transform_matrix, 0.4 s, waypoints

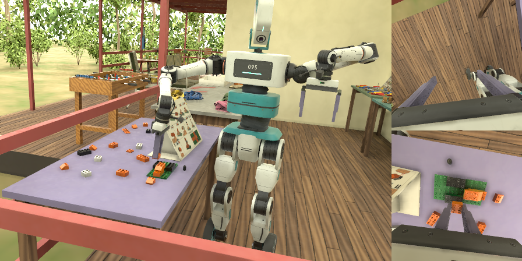R 568 -310 77, 2 -12 -99, 98 19 0, 30. L 329 362 325, 0 0 -100, 0 -100 0, 128. Base. Camera 1879 439 618, -89 -38 -26, -41 91 7
right matrix: -0.191 0.981 0.019 0.568 0.974 0.192 -0.121 -0.310 -0.122 -0.005 -0.992 0.077; gripper: 0.030
left matrix: 1.000 0.000 0.000 0.329 0.000 -1.000 0.000 0.362 0.000 0.000 -1.000 0.325; gripper: 0.128
base: 0.000 0.000 0.000

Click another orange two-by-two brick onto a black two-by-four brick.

right matrix: -0.192 0.981 0.020 0.567 0.974 0.193 -0.117 -0.307 -0.119 -0.003 -0.993 0.073; gripper: 0.000
